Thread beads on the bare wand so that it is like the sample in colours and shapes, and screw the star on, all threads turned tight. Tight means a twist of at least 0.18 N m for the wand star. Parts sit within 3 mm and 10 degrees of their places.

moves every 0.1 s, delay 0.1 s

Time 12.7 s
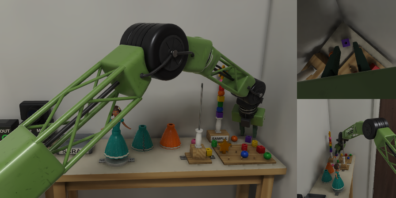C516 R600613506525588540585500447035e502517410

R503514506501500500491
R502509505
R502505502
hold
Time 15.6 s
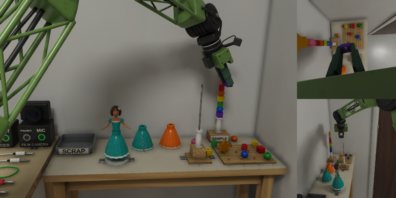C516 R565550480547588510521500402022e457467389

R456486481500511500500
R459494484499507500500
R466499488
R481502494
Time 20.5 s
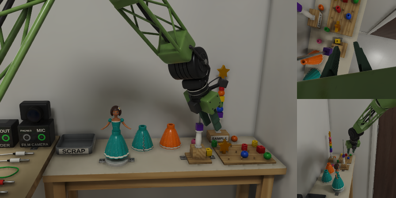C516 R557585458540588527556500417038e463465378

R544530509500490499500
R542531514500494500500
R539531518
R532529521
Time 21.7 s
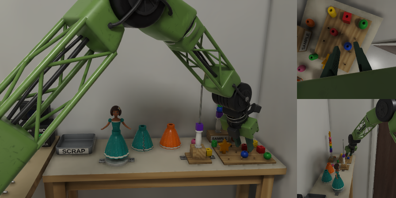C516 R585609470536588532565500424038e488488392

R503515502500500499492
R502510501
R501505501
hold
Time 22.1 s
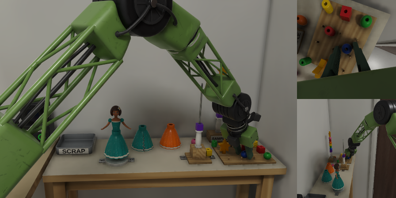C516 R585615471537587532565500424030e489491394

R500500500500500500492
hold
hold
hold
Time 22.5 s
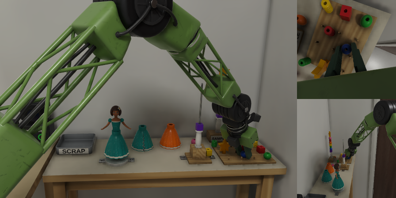C516 R585615471537587532565500424025e489491394

R500500500500500500495
hold
hold
R497484499500501500500
R494467497500502500500
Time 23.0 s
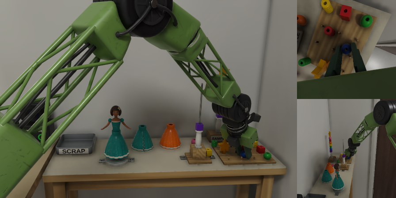C516 R585615471537587531565500424025e488489393

R490453496500503500500
R489451497500503501500
R486447498500503500500
R485446498500504500500
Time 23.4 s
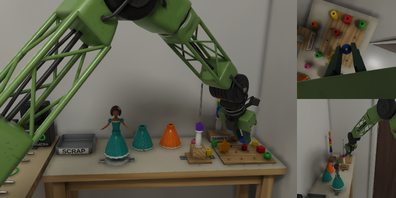C516 R581594469538587530562500421025e478478387

R483448499500504500500
R482448499500504500500
R480449501500504500500
R478450502500504500500
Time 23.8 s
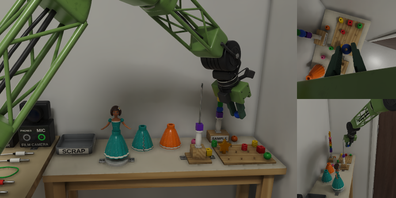C516 R574572469540587528557500418025e467468382

R473452503500503500500
R469455503500503500500
R463461505500503501500
R459470507500503501500
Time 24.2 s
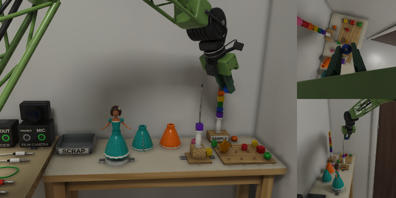C516 R561552470542587526553500415025e454460377

R459484507
R464496506
R479502504
hold
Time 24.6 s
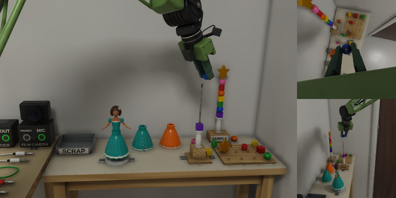C516 R545546472542587525551501414025e444455375

R500501500
hold
hold
hold
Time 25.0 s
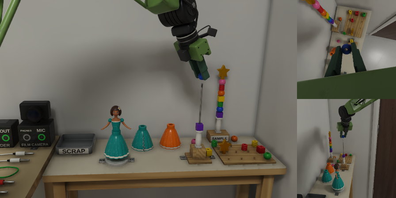C516 R544546472542587525551501414025e444455375

R501505501
R501511501
R501515501
R500516500
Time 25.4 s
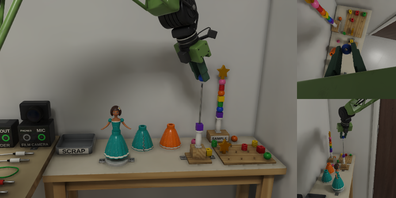C516 R545549472541587525551501414025e445456376

R500524500500500499500
R500532500500500498500
R500538500501500497500
R500541500502500497500
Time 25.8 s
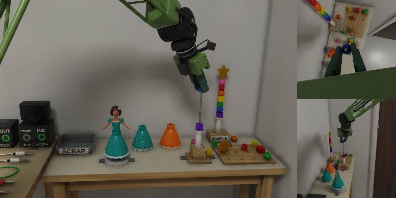C516 R545560473543587525551500414025e447458379

R500544500
R500544500
R500536500
R500528500
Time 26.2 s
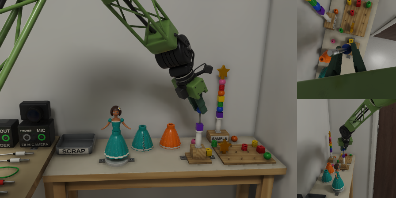C516 R545579472545585527551500414025e452462384

R500515500
hold
hold
hold
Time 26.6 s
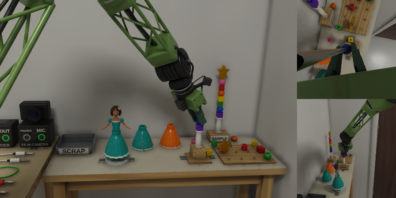C516 R545584472545585527551500414025e453463385

R500500500500500500511
hold
hold
hold
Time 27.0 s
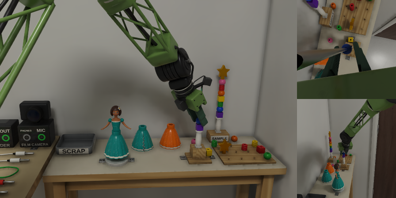C516 R545584472545585527551500414036e453464385

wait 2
R489487498500504500500
R478475498500509500500
R473469507499512501500
R479478518499514502496
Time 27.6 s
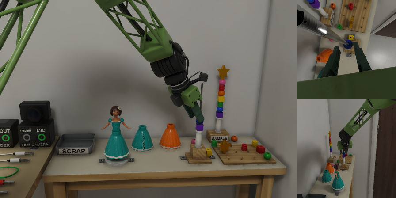C516 R539577472547585523543500410036e446460384

R496498529499515501500
R514518534500515501500
R527535535499515502500
R529536530500514501500
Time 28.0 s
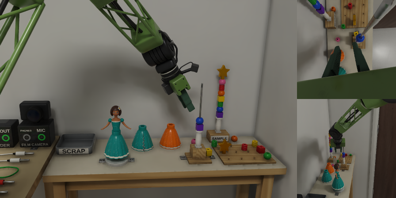C516 R539579485548587511522500403032e450469398

R531538526500513500500
R532539521500511501500
R534540516
R534539508
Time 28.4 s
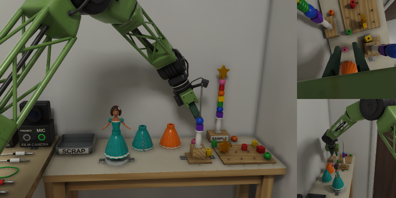C516 R552595495548588502505500400032e463486413

R527530494500500499500
R518519482
R508507484
R502503494
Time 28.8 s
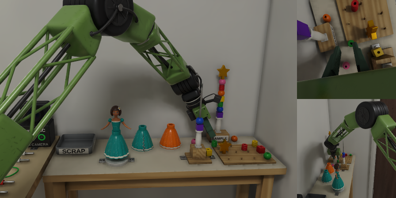C516 R563607492549587502504500400032e470491414

hold
hold
R502508500
R503517499
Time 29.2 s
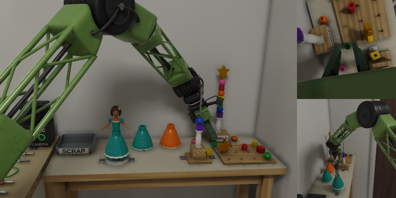C516 R563607492549587502504500400032e470492414

R504520499
R503515499500500500493
R502509500
R501504500
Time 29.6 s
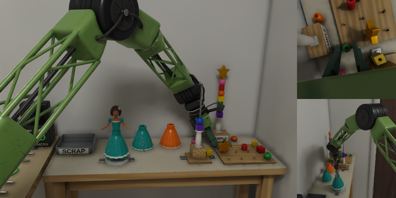C516 R564615491549587502504500400025e473495416

R501501500
R501501500500500500491
hold
hold
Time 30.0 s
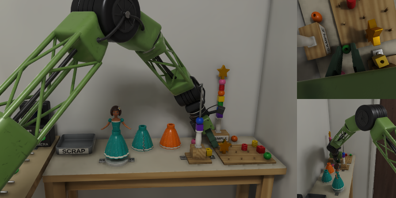C516 R565615491549587502504500400020e473495416

hold
R499500500500500500496
hold
R500500500
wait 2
R495485505
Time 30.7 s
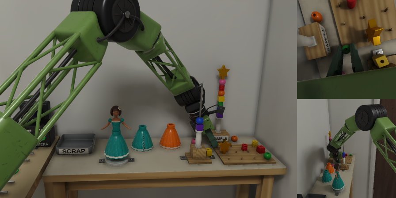C516 R564615491549587502505500400020e473495416

R491470510
R488456513501495500500
R490453512500490500500
R491447510500486500500
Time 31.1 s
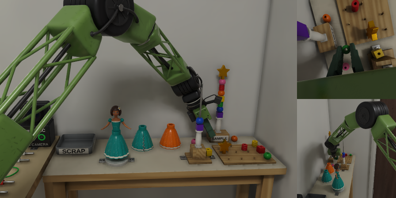C516 R561602495548587505509500400020e467488413

R493447508500483500500
R496446503500482500500
R496447498500482500500
R496448492500483500500
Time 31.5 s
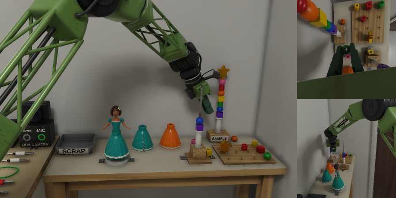C516 R558578498546587516534500406020e461477403

R495449487500483500500
R492452479500483501500
R488457473500482501500
R483465466500482500500
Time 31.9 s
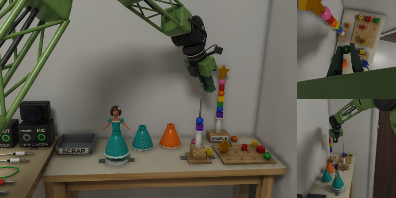C516 R555557491540587527556500417020e456466388

R479474463500483500500
R477481465500485500500
R479489471500487501500
R487496483
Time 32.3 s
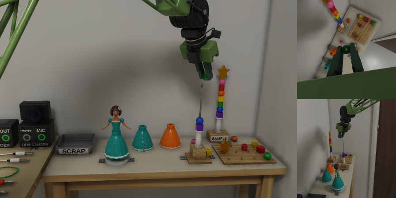C516 R546546476533587537575500433020e447456373

R496499494499498500500
hold
R500500500500500500500
hold
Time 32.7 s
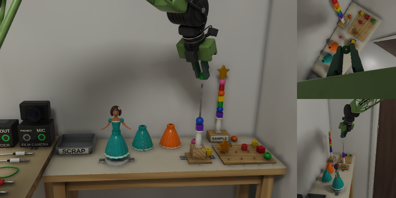C516 R544546473531587537577500436020e447455371

hold
R500505501
R500510501
R500512500
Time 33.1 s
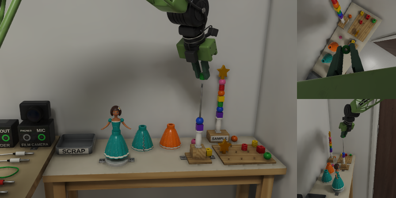C516 R544547473531587538577500436020e447455372

R500512500
R500518500
R501526501
R501533500501500499500
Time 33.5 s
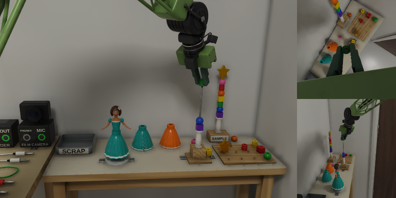C516 R544554473531587538577500436020e449457374

R500538500502500498500
R499539500502500498500
R500539500
R500533500501500500500
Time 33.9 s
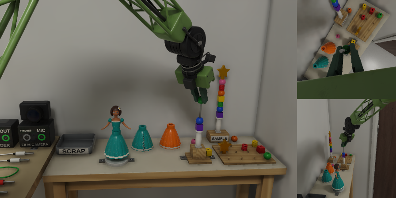C516 R544570473533586540577500437020e453460377

R500524500
R500512500
hold
hold
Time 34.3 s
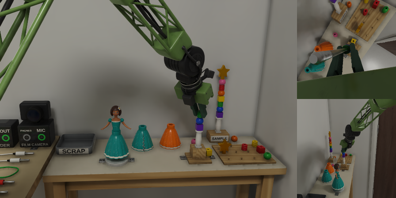C516 R545579473533585540577501436020e455462379

hold
R500500500500500500518
hold
hold
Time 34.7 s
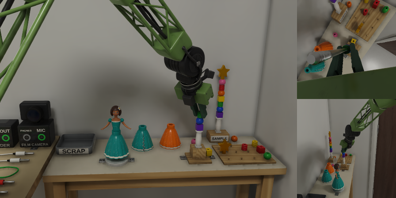C516 R544579473533585540577500436027e455461379

hold
hold
hold
R492490490499500501500
R486482481497499502500
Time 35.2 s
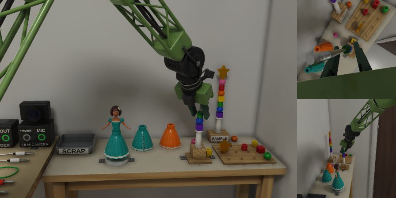C516 R544579473532586540577501436038e454460378

R489486477497495502500
R499502481497490502500
R504509488498486502500
R504509495499483501500
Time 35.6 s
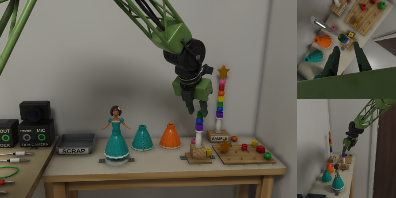C516 R541575464526588540583500445038e453458373

R505511498499482501500
R505510499498481501500
R505510500498481500500
R504510500499481500500
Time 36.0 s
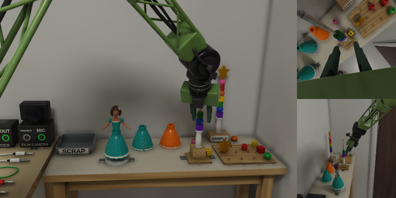C516 R543579463514589543595500469038e460462373

R505510500499482501500
R504510500499482501500
R504511501499481500500
R505511500499481500500
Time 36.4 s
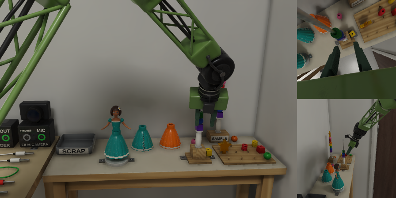C516 R545584463501590544600500497038e468466376

R505510501499482500500
R504510501499482500500
R504509502499481499500
R505511502498481500500
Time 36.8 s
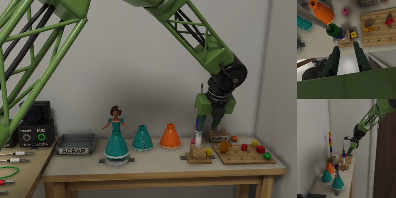C516 R547588464490591541597500524038e475472379

R505510502498482500500
R505510502499482499500
R504510501499481499500
R504511502499481500500
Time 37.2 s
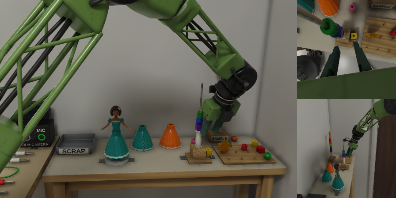C516 R549592465480592535586500550038e482478383

R504511503499482500500
R504509502499482499500
R504510503499482499500
R504510503500482499500
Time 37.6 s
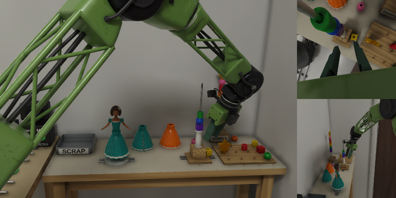C516 R551597466472592526569500572038e487485388

R504510504500481500500
R504509504500481500500
R503510505500482500500
R502509505500482500500
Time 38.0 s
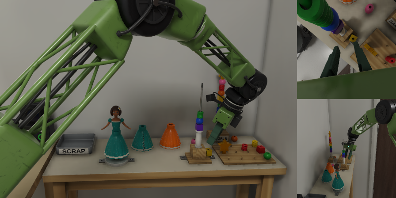C516 R553601467466592518546500589038e492493393

R502510505500482500500
R502510506500481500500
R501508507500481500500
R500507508500482500500
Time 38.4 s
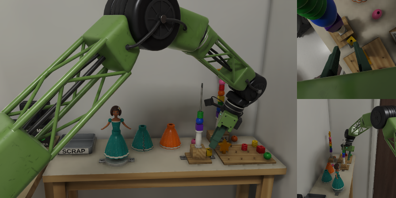C516 R553605470463592508520500598038e495500400

R498505508500482500500
R498504509500483500500
R498503506500489500500
R499501502
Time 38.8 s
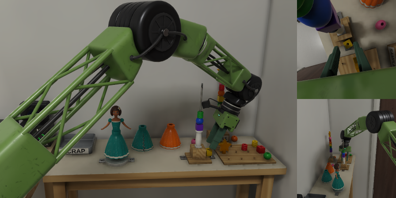C516 R553607473462592498494500600038e495505405

hold
hold
R498509499
R495517499
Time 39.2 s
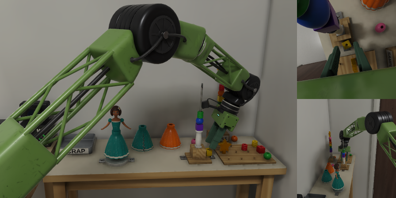C516 R552607473462592498493500600038e495505405

R496519500
R499515500500500499488
R500510500
R499505500
